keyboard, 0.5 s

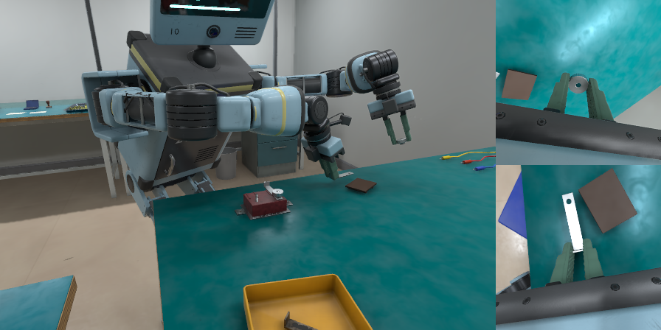R 229 310 780, 38 90 20, 47 -1 -88, 15. L 421 217 801, 30 93 -24, 81 -37 -44, 26. Base. Camera 348, -1 34 94, 100 2 0

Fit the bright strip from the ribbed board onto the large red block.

R> a26 r65 s10 e11 j3 x8 L> x9
